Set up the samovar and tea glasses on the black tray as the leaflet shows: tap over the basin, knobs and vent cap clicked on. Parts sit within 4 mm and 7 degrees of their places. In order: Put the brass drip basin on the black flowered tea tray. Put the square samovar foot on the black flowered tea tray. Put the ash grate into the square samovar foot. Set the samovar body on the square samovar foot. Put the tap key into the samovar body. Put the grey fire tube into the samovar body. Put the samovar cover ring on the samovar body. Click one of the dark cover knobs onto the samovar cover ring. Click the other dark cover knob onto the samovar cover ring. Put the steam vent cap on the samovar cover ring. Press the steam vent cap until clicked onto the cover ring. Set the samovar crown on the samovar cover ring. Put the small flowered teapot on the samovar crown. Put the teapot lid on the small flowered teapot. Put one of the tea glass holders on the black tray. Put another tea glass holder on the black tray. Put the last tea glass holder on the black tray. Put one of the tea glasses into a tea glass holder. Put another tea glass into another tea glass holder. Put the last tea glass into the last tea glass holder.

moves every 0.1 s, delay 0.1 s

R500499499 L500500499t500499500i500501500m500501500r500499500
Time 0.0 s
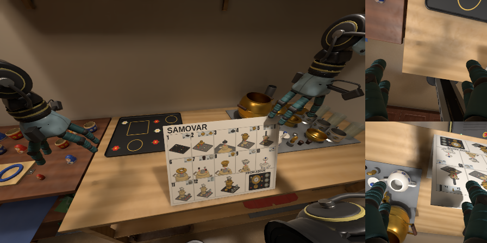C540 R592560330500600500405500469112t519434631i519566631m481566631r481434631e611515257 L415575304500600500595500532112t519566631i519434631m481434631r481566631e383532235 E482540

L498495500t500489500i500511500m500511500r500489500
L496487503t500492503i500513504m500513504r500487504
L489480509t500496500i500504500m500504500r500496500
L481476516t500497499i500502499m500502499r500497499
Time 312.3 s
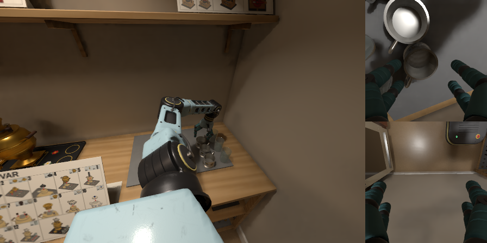C536 R595561124500600500479500598112t519434631i519566631m481566631r481434631e519516112 L532637400478598501403478505071t518544631i519456631m481457631r481544632e488562352 E578536

hold
L499491500
L499484500500499500500
L499485500500495500500
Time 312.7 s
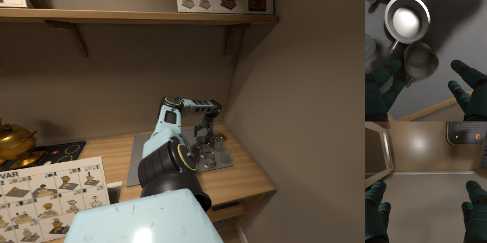C536 R595561124500600500479500598112t519434631i519566631m481566631r481434631e520516112 L532636400478598501403478504071t518544631i519456631m481457631r481544632e488562352 E578536

L499493500500492500500
L499505500500492500500
L499513500
L499513499
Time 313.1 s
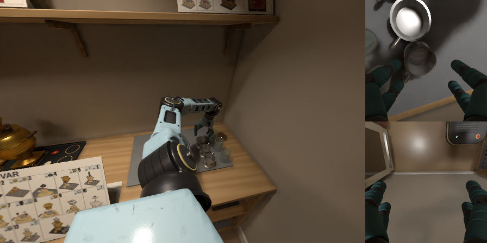C536 R595561124500600500479500598112t519434631i519566631m481566631r481434631e520516113 L532635400478598499403478497071t518544631i519456631m481457631r481544632e488561353 E578536

hold
hold
hold
hold
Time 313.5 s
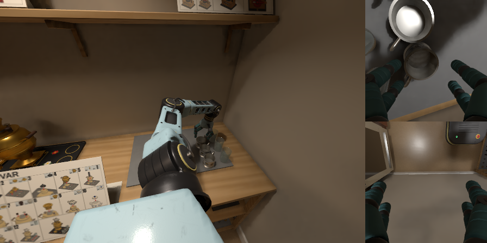C536 R595561124500600500479500598112t519434631i519566631m481566631r481434631e520516112 L532638400478598499403478496071t518544631i519456631m481457631r481544632e489562352 E578536

hold
L499506500
L499514500
L499521499500500499500
L500524499
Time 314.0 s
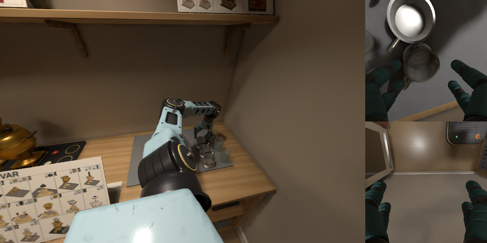C536 R595561124500600500479500598112t519434631i519566631m481566631r481434631e520516113 L532641400478598499403478496071t518544631i519456631m481457631r481544632e489563352 E578536

L499522499
L499519499
L499511499
hold
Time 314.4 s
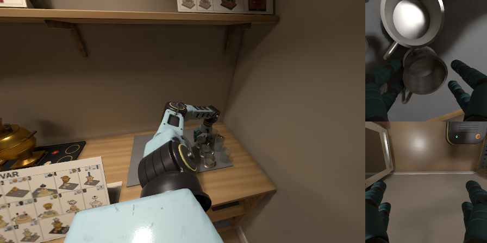C536 R595561124500600500479500598112t519434631i519566631m481566631r481434631e520516112 L532647400479598499402479496071t518544631i519456631m481457631r481544632e491567352 E578536

L499501499
Lt500494500i500506500m500505500r500495500
Lt500488500i500512500m500511500r500489500
Lt500488500m500511500
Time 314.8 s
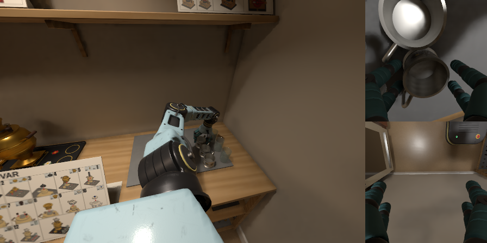C536 R595561124500600500479500598112t519434631i519566631m481566631r481434631e520516113 L532649400479598499402479496066t518541631i519458631m481458631r481542632e492567352 E578536

Lt500490500i500511500m500511500r500489500
Lt500498499i500504499m500504499r500497499
Lt500492498i500514497m500513497r500488497
Lt500486497i500524495m500523495r500478495
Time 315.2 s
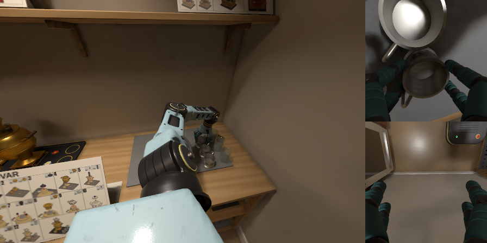C536 R595561124500600500479500598112t519434631i519566631m481566631r481434631e520516113 L532649400479598499402479496054t518534631i519464631m481464631r481535632e492567352 E578536

Lt500484497i500526494m500525494r500476494
L499497500
L499491500i500524494
L500483500
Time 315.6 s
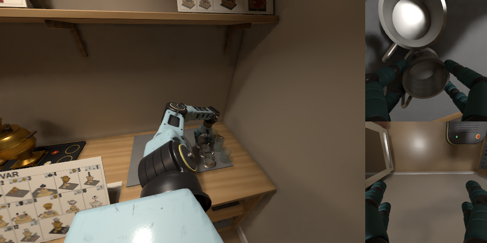C536 R595561124500600500479500598112t519434631i519566631m481566631r481434631e520516112 L532649400479598499402479496051t519533631i519466631m481466631r481534631e491567352 E578536

L500477499
L499475499
L499481499
L499489499
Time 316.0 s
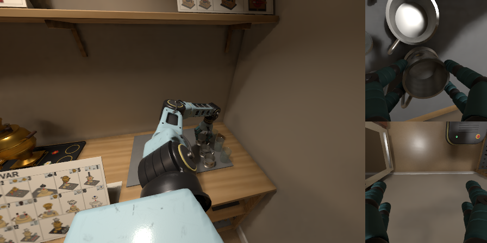C536 R595561124500600500479500598112t519434631i519566631m481566631r481434631e520516112 L532642400479598499402479496051t519533631i519466631m481466631r481534631e490564352 E578536

hold
hold
hold
L498489499500502500500
L495480500500505500500
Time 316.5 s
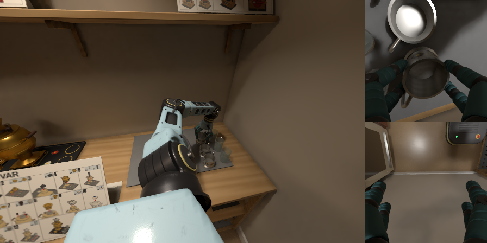C536 R595561124500600500479500598112t519434631i519566631m481566631r481434631e520516112 L532640400479598499402479496051t519533631i519466631m481466631r481534631e489563352 E578536

L483479504500510500500
L467486508500514500500
L451494513500515499500
L441498516500514499500
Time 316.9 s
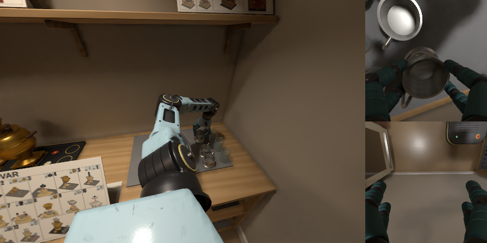C536 R595561124500600500479500598112t519434631i519566631m481566631r481434631e519516113 L527635402479598502402479506051t519533631i519466631m481466631r481534631e484557352 E578536

L436499519500512499500
L436500519500510500500e481480494
L443504517500510500500e486487495
L454508513500510500500e489494496
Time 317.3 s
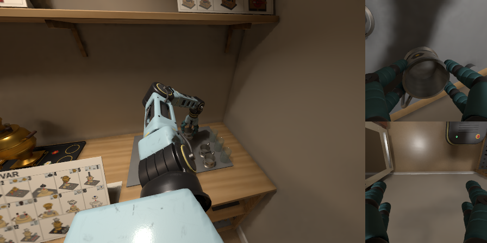C536 R595561124500600500479500598112t519434631i519566631m481566631r481434631e520516112 L507635408480598504404480521050t519533631i519466631m481466631r481534631e477547350 E578536

L471506508500508500500e495498499
L486503504e498499499
hold
hold
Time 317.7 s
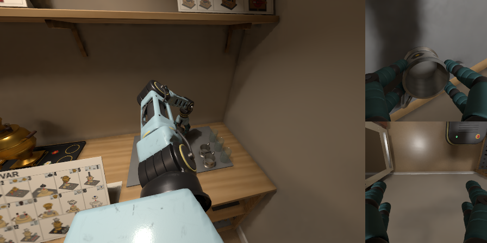C536 R595561124500600500479500598112t519434631i519566631m481566631r481434631e520516112 L496637411481598506407480530050t519533631i519466631m481466631r481534631e475545349 E578536

hold
hold
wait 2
B496500500
B490500500
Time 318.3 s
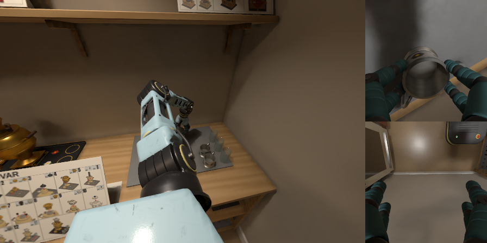C536 R595561124500600500479500598112t519434631i519566631m481566631r481434631e520516112 L495637412481598506407480530050t519533631i519466631m481466631r481534631e475545349 E578536

B483500500
R495499498 L496498498 B475500501
B468500501
B462499501
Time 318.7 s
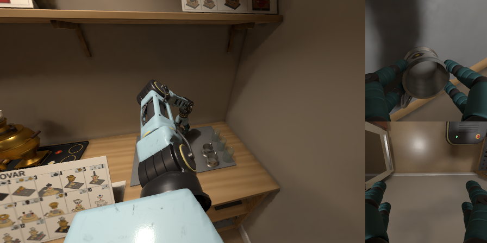C536 R594561123500600500479500598112t519434631i519566631m481566631r481434631e518516112 L494637411481598506407480530050t519533631i519466631m481466631r481534631e473545349 E578536

B456499500
B450500501
B446500501
B441499501
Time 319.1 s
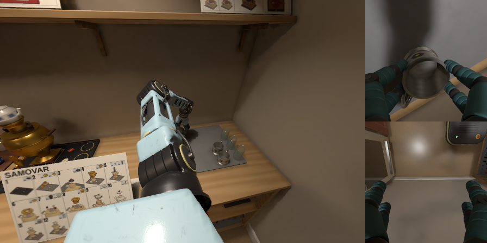C536 R594561124500600500479500598112t519434631i519566631m481566631r481434631e519516112 L495637411481598506407480530050t519533631i519466631m481466631r481534631e474545349 E578536

B437499501
B434500501
B432500501
B430499501
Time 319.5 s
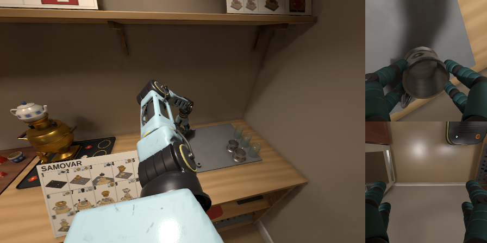C536 R594561124500600500479500598112t519434631i519566631m481566631r481434631e519516112 L495637411481598506407480530050t519533631i519466631m481466631r481534631e474545349 E578536

B429499502
B429500502
B429500501
B430499501
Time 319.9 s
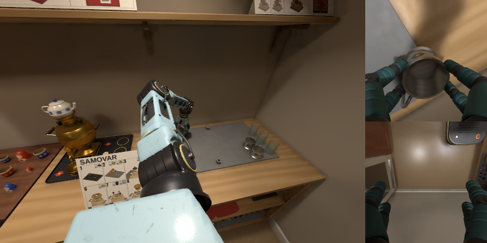C536 R595561124500600500479500598112t519434631i519566631m481566631r481434631e520516113 L495637411481598506407480530050t519533631i519466631m481466631r481534631e475545349 E578536

B433499501
B436499501
B439500501
B443500501
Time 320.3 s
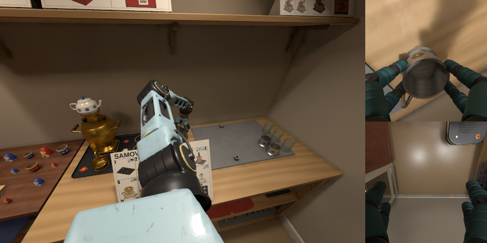C536 R595561124500600500479500598112t519434631i519566631m481566631r481434631e517516112 L496637411481598506407480530050t519533631i519466631m481466631r481534631e472545349 E578536

B448499501
Li501524494m501524494r501477495 B453499501
B459500501
Li501524494m501524494r501477495 B466500501
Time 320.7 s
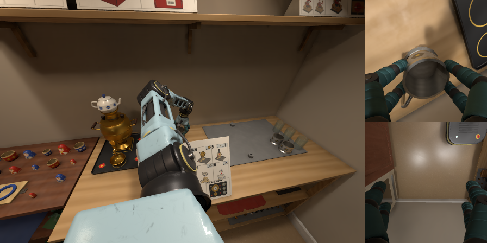C536 R595561124500600500479500598112t519434631i519566631m481566631r481434631e521516112 L496637411481598506407480530050t519533631i519466631m481466631r481534631e475545349 E578536

Li501524494m501524494r501477495 B472500501
Li501524494m501524494r501477495 B479500500
Li501524494m501524494r501477495 B486500500
Li501524494m501524494r501477495 B493500500
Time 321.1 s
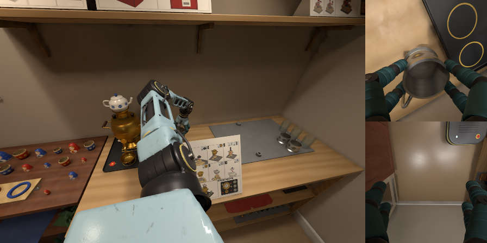C536 R595561124500600500479500598112t519434631i519566631m481566631r481434631e521516113 L496637411481598506407480530050t519533631i519466631m481466631r481534631e475545349 E578536

Li501524494m501524494r501477495
Li501524494m501524494r501477495
Li501524494m501524494r501477495
Li501524494m501524494r501477495
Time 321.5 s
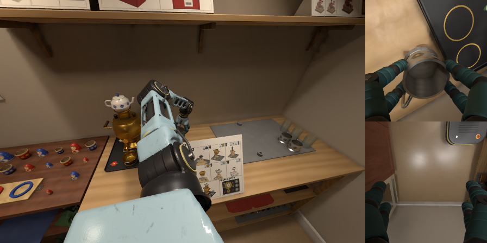C536 R595561124500600500479500598112t519434631i519566631m481566631r481434631e520516112 L495637411481598506407480530050t519533631i519466631m481466631r481534631e475545349 E578536

Li501524494m501524494r501477495
Li501524494m501524494r501477495
Li501524494m501524494r502477495
Li502524494m502524494r502477495
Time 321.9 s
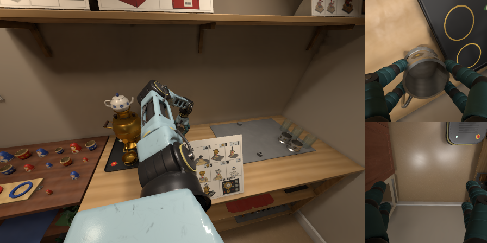C536 R595561124500600500479500598112t519434631i519566631m481566631r481434631e520516112 L495637411481598506407480530050t519533631i519466631m481466631r481534631e475545349 E578536

Li502524494m502524494r502477495
Li502524494m502524494r502477495
Li502524494m502524494r502477495
Li502524494m502524494r502477495
L497498500500501500500i502524494m502524494r502477495
L490496502500504500500i502524494m502524494r502477495
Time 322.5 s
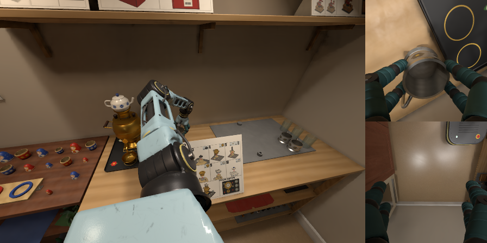C536 R595561124500600500479500598112t519434631i519566631m481566631r481434631e520516112 L495637411481598506407480530050t519533631i519466631m481466631r481534631e475545349 E578536

L480496506500507500500i502524494m502524494r502477495
L467501511500511499500i502524494m502524494r502477495
L455508515500513499500i502524494m502524494r502477495
L446512519500515500500i502524494m502524494r502477495
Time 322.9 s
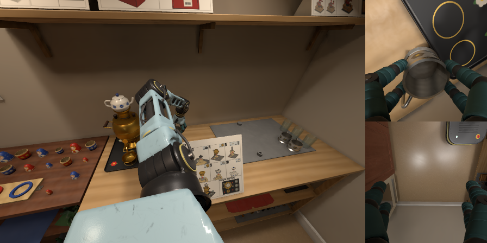C536 R595561124500600500479500598112t519434631i519566631m481566631r481434631e520516113 L488637414482598507410481539050t519533631i519466631m481466631r481534631e473544349 E578536

L443514522500515500500i502524494m502524494r502477495
L444514523500514500500i502524494m502524494r502477495
L448513521501512500500i502525494m502524494r502477495
L459513517501510501500i502524494m502524494r502477495
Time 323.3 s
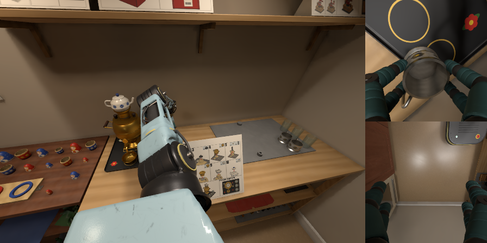C536 R595561124500600500479500598112t519434631i519566631m481566631r481434631e520516112 L469643421485598509417482554050t519533631i519466631m481466631r481534631e473550349 E578536

L472512513501508501500i502524494m502524494r502477495
L486508508501505501500i502524494m502524494r502477495
Li502524494m502524494r502477495
Li502524494m502524494r502477495
